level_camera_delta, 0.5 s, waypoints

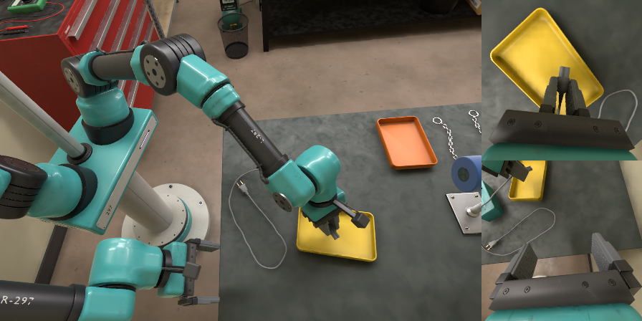R -130 597 86, 74 68 1, 3 -2 -100, 94. L 148 679 207, 23 90 -37, -86 1 -51, 18. Camera 735, -9 85 52, 99 11 0

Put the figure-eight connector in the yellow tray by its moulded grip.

R500500500500500500500 L500521500500500500482
